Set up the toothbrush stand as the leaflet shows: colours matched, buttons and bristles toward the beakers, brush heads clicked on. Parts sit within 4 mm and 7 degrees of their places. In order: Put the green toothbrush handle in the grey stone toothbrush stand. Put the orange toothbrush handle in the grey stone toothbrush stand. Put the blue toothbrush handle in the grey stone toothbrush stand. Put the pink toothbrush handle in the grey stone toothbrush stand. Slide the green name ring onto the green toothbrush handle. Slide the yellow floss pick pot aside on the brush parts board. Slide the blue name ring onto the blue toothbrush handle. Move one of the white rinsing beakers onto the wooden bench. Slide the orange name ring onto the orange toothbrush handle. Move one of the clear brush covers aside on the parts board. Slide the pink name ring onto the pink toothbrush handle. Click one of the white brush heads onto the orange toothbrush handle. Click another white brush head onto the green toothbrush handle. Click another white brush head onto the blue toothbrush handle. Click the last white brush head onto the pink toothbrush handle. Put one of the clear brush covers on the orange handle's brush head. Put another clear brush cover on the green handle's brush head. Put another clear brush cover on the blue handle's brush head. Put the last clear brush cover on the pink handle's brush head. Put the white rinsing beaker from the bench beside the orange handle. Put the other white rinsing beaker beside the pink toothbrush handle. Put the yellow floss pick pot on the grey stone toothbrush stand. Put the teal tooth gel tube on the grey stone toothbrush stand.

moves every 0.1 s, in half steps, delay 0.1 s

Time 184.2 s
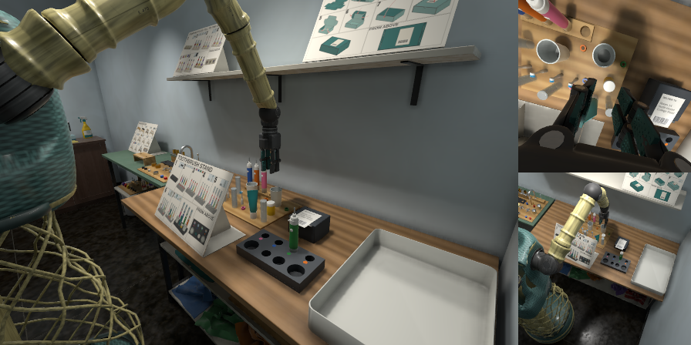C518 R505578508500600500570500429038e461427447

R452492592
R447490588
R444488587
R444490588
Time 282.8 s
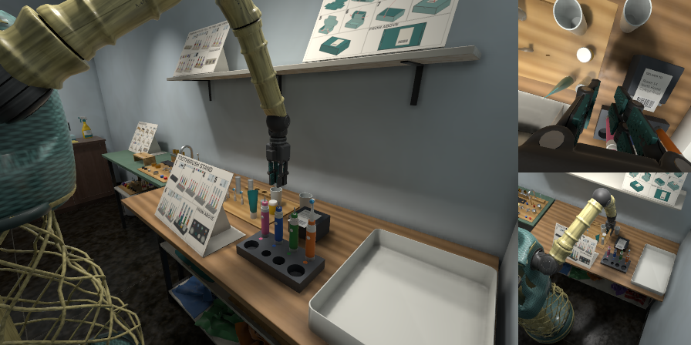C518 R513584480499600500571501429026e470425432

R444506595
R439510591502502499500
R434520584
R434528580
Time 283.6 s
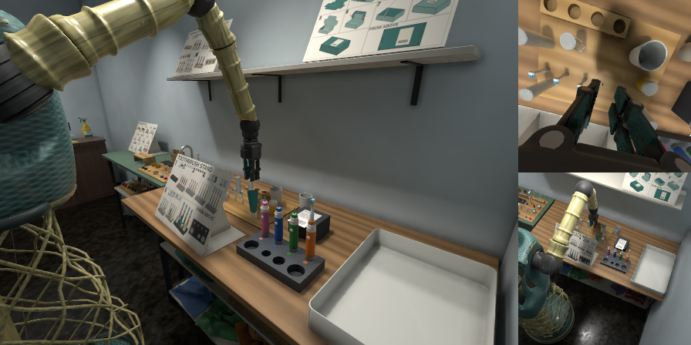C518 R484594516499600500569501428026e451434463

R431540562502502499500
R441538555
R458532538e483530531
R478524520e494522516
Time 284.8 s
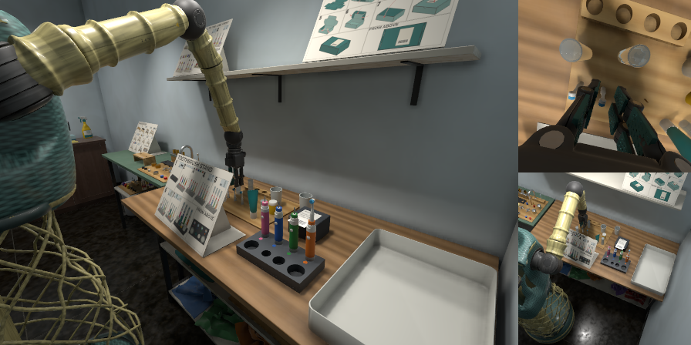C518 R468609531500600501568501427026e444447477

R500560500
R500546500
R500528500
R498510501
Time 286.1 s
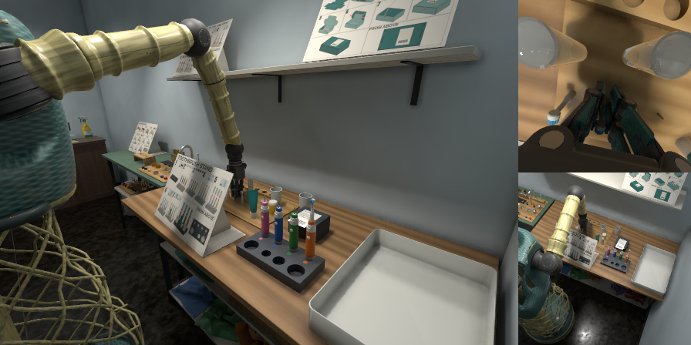C518 R468621531500600501568501427011e445456480

R501446497
R506428484
R513424466
R526426450
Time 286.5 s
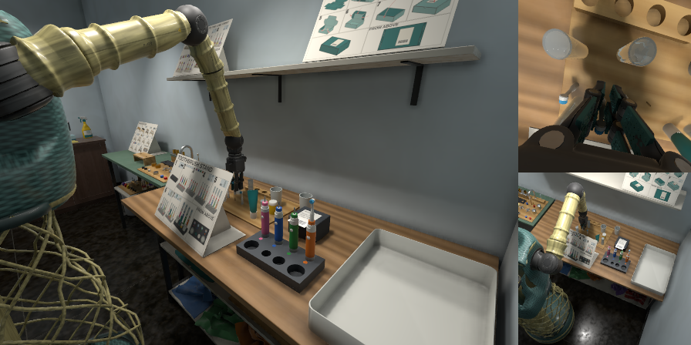C518 R469607527500600501568501427011e444444474

R535430434
R541438426
R544446423
R546454419
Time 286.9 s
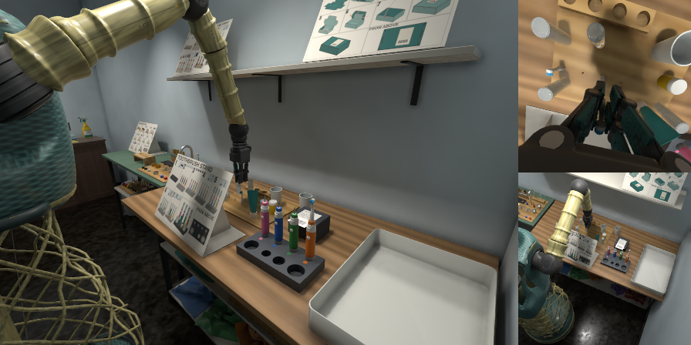C518 R478593512500600502569501427011e450430461

R550460417497498499500
R550464417
R548466415e536468426
R546470412e537470423
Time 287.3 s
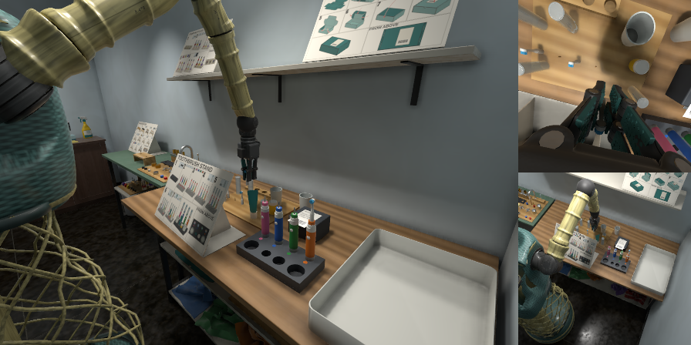C518 R489585494500600501569501428011e458421446

R548474411e531474425
R547478409e528478427
R547478409e528480427
R547478409e525480427
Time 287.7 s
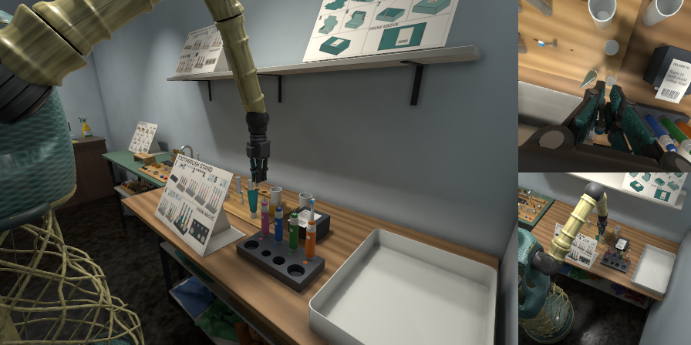C518 R500580474500600501569501428011e465416428

R545482410498498501500e523486428
R545484410e521488425
R547482409
R547482409
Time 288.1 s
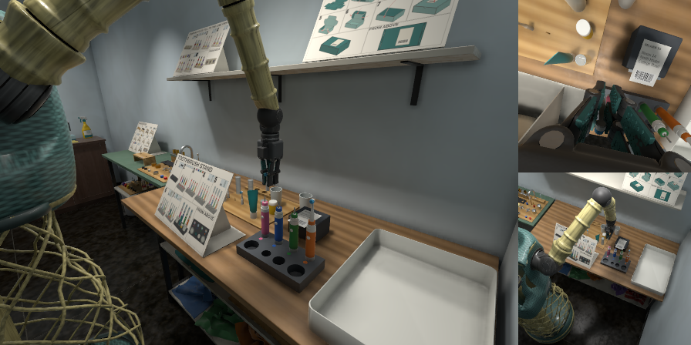C518 R512576451499600501570501428011e470413411

R547480409
R547482409499498498500
R545484410
R540492417
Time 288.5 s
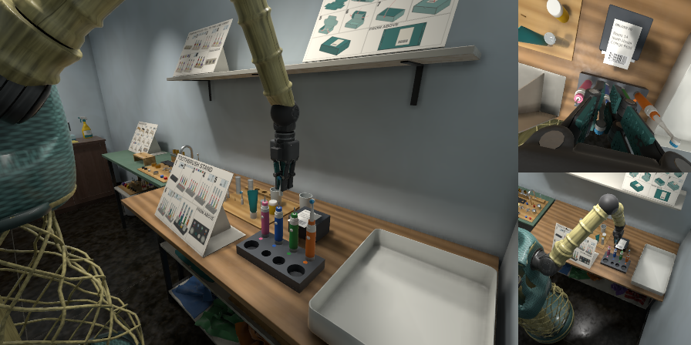C518 R521572434500600501571501429011e473411393

R535500427
R525504449
R516504470
R507502485
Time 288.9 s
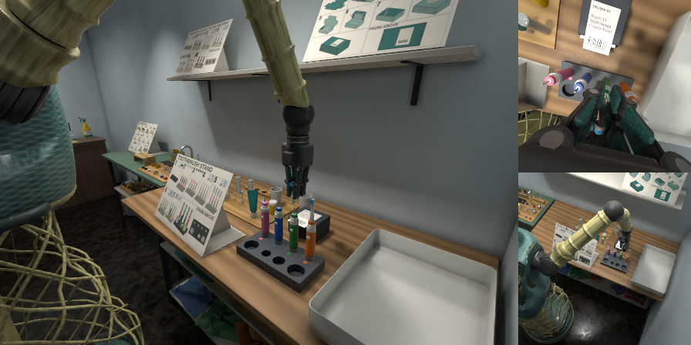C518 R527573421500600501570501429011e475413384

hold
hold
hold
R498506501
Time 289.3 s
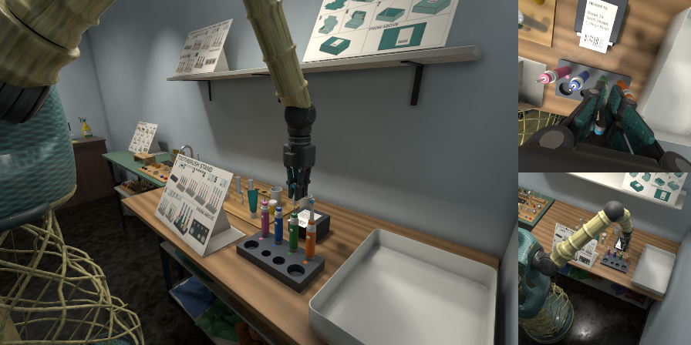C518 R527573421500600500570500429011e475413384

R499514503
R499516503
R498512501
R498506501
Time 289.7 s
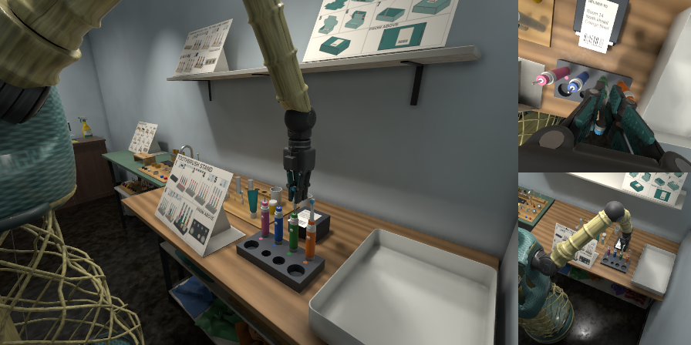C518 R528576421500600500570500429011e477415385

hold
hold
R500506500
R500516500
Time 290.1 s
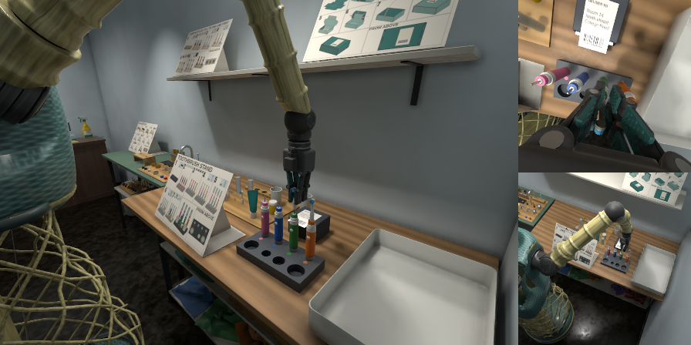C518 R528577421500600500570500429011e477416385

R498522501
R497524499
R499522498
R499524498
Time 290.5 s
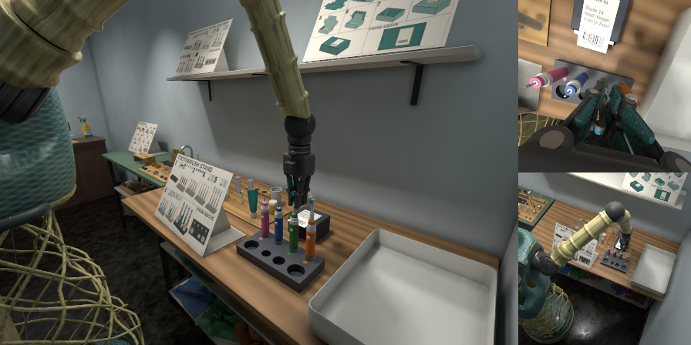C518 R527580421500600500570500429011e479418387

hold
hold
R499506498
R499498498
R500494500
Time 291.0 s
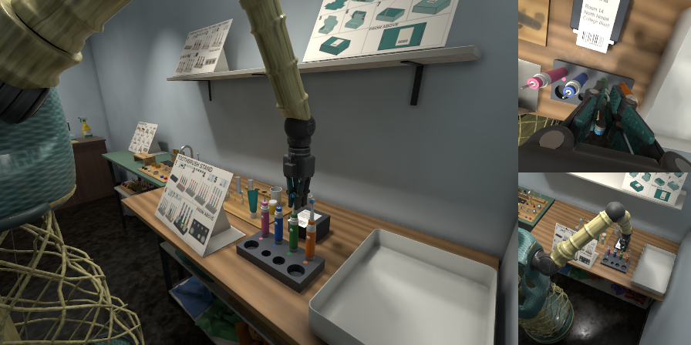C518 R527581421500600500570500429011e479418387

R498488501
hold
hold
hold
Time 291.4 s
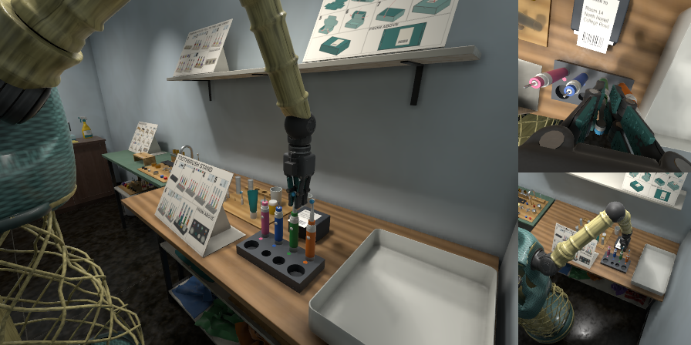C518 R527580421500600501570500429011e478417386

hold
R500504500
R498508501500500500515
hold
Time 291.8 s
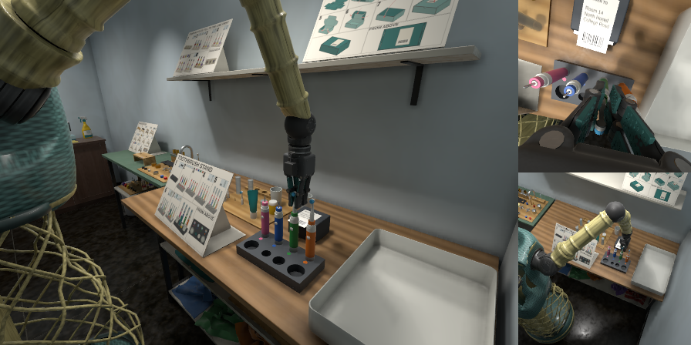C518 R528581421500600501570500429011e479418387

hold
hold
R499498498
R501484502e497494485
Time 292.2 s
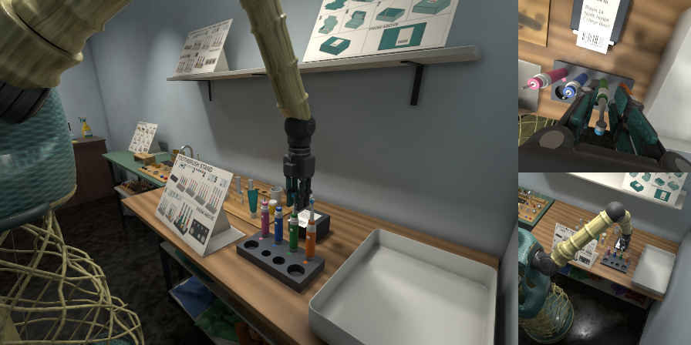C518 R528581421500600501570500429026e479418387

R510470510e494488485
R524478532e503502505
R536498555e514522527
R525510578e512526550
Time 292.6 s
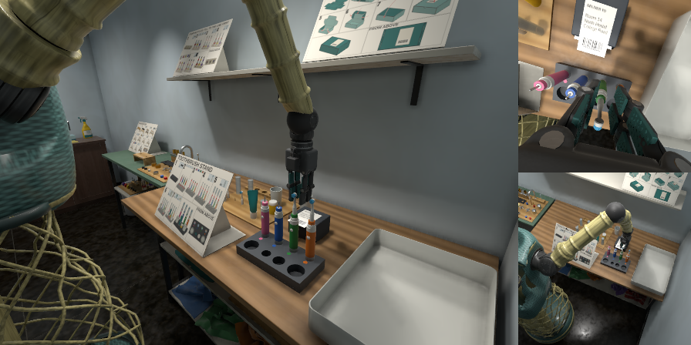C518 R531577426500600501570500429026e480419388

R500514588e504518565
R467512589e492508573
R444510587e484500575
R434510584e479496575
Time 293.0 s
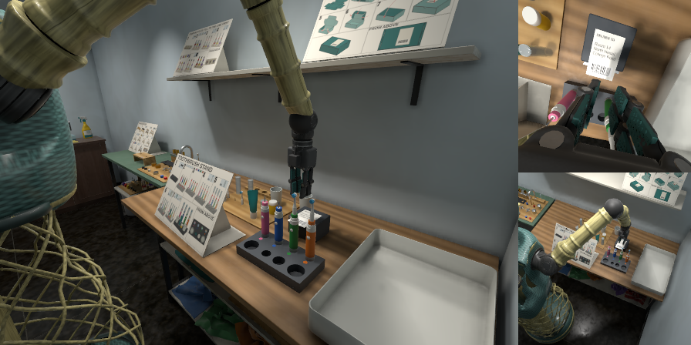C518 R529580444500600500570500429026e478421403

R434512584e476496575
R440514585e476500575
R445510589e475504573
R446506591e474506571
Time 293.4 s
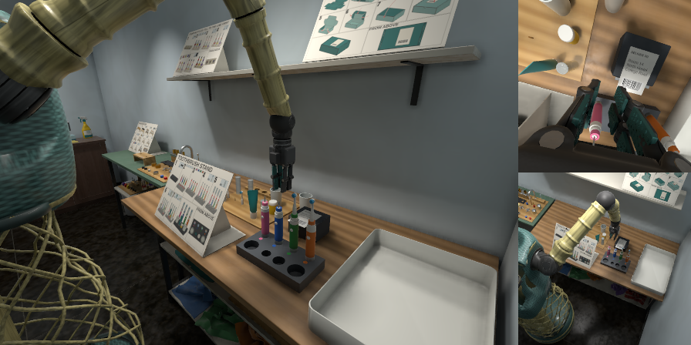C518 R515583463500600500570500429026e473421421

R449502591e472506568
R450498593e469504565
R447500592e467506564
R446506591e465510566
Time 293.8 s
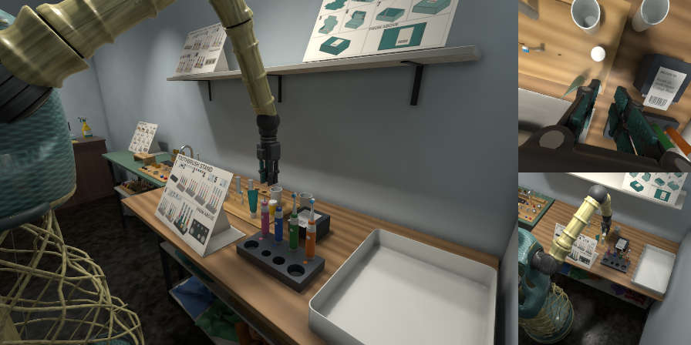C518 R504583483500600500570500429026e465422436

R445516586e468518566
R446530584e472528568
R447544578e475538569
R448556572e475546569
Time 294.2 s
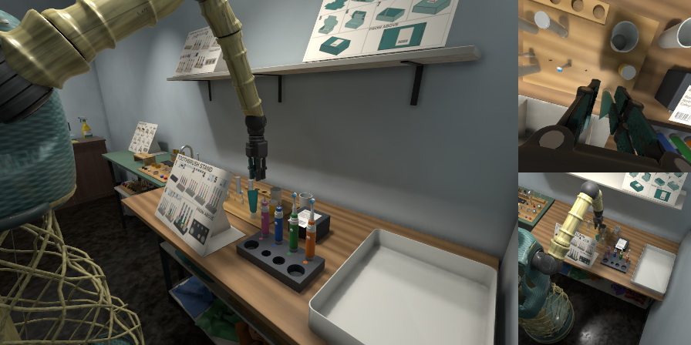C518 R492589502500600500570500429026e458428452

R452560567e475552566
R453556562e476550560
R457546554e478542549
R468534539e483532536
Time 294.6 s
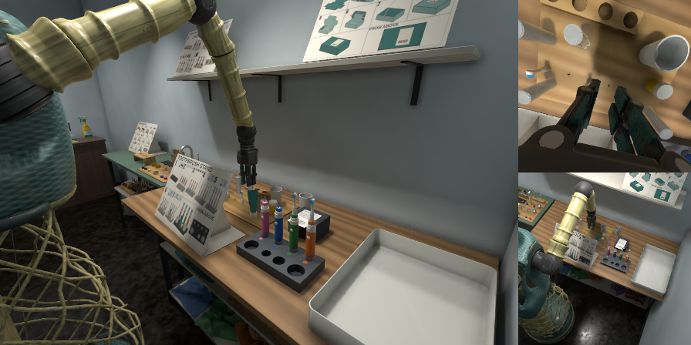C518 R480602518500600500570500429026e453439465

R480522524e490520521
R491508511e496508508
R497502502e498502501
Re502500499
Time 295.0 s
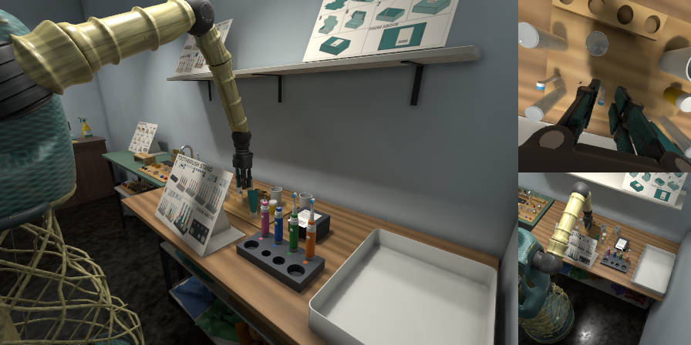C518 R477605521500600500570500429026e451442468

hold
R500504500
R500526500
R501548502
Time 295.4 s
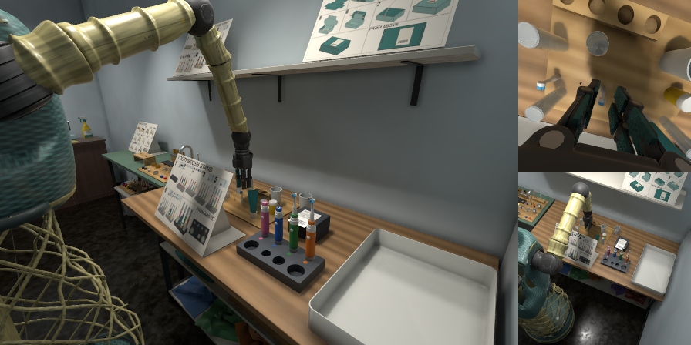C518 R477606521500600500570500429026e452444469

R499560503
R499560503
R499544498
R499526498
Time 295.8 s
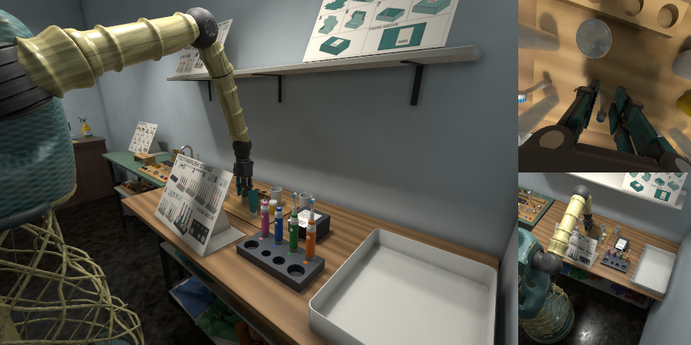C518 R477619522500600500570500429026e453454472

R500510500
hold
hold
R499500498500500500474
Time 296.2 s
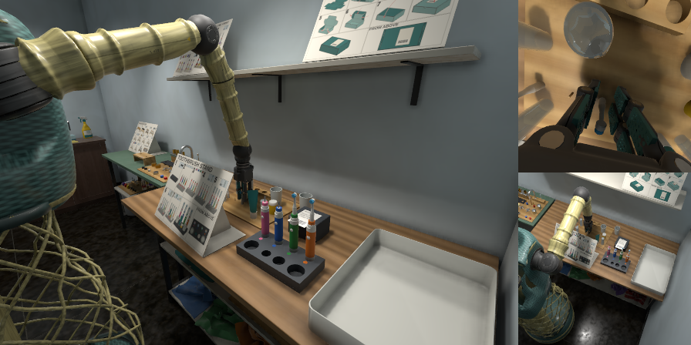C518 R478621521500600500570500429026e453456473

hold
hold
hold
hold
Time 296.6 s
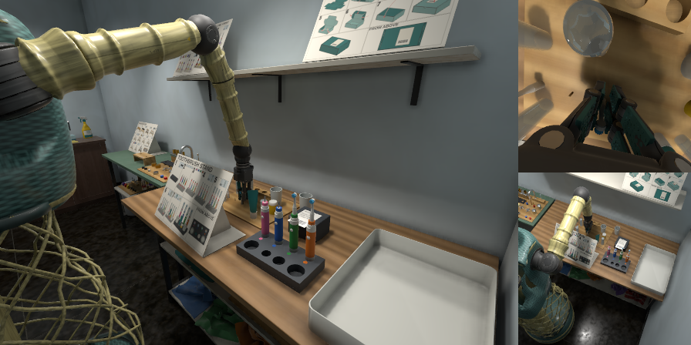C518 R477621521500600500570500429011e453456473

hold
R498476501
R501452497
R507442485
R513444469
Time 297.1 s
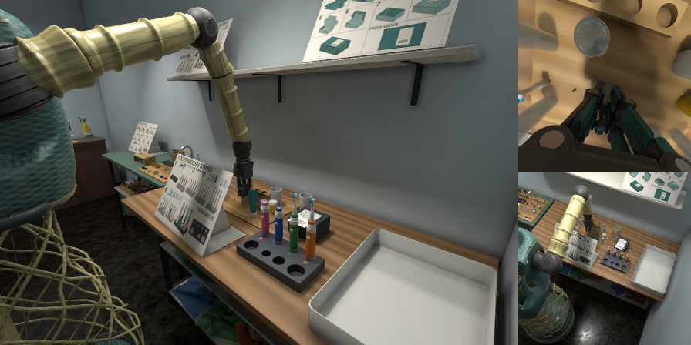C518 R478613520500600501570500429011e453448470

R521440454
R528434439
R533428431
R532428430
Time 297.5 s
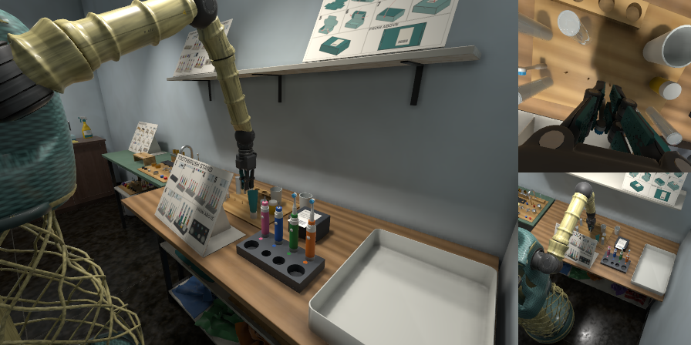C518 R484599508500600501570501429011e456434459

R532434430
R534440426
R535450417500498500500
R536460412
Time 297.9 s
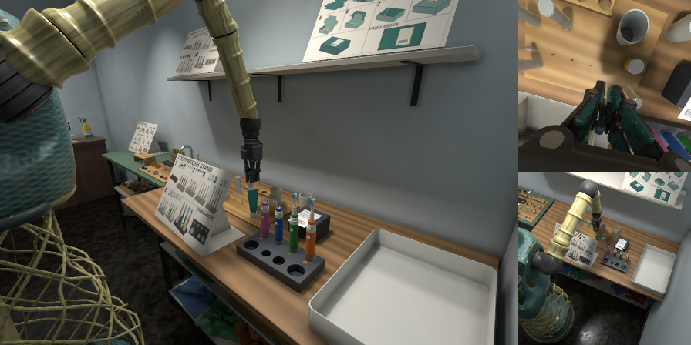C518 R492586491500600501571501430011e460421443

R537468409
R538474408
R536478407
R536480407498498501500
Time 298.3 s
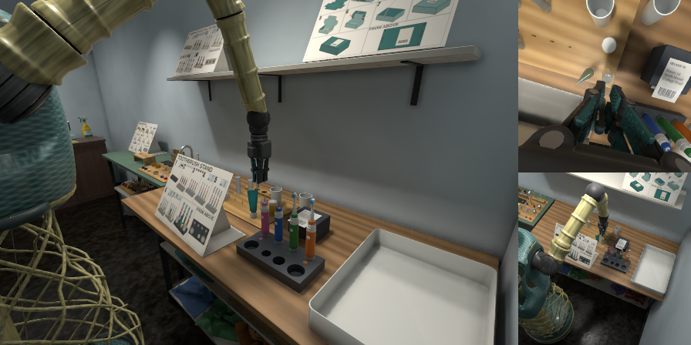C518 R501579468500600502571501430011e465415426

R536480405
R536480405
R537480406e515484419
R537480409497498499500e513488420
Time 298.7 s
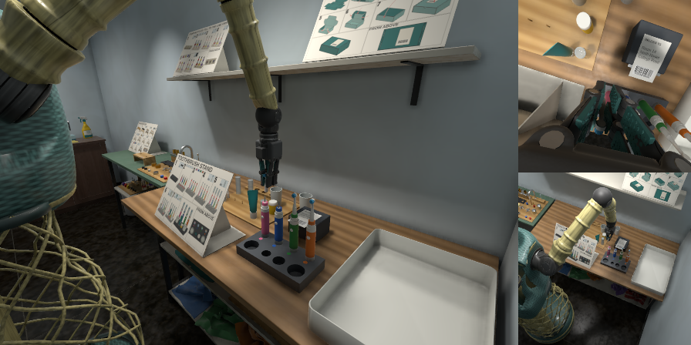C518 R509575450500600502572501430011e469411408

R532484417
R529488426
R521494446
R512500468
